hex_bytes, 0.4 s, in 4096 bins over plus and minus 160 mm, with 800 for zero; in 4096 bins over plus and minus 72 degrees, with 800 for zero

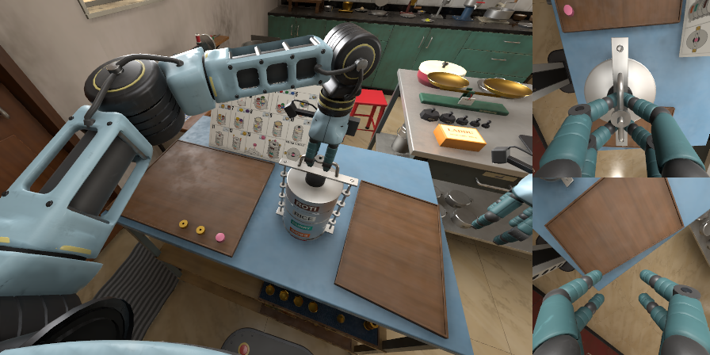R 441 350 197, 0 100 0, 85 0 53, 48, tips 19 -32 131, 19 32 131, -19 33 131, -19 -32 131. L 120 325 336, 0 100 0, 41 0 91, 0, tips 19 3 130, 19 -5 131, -19 -4 131, -19 4 131. Base. Head 16 48. Camera 582, 0 75 67, 100 0 0

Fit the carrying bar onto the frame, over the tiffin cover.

8008008008008008009028008008008008008008008008008008008008047FE87B800800800FFF800800800800800800800800800800800800800800800800800
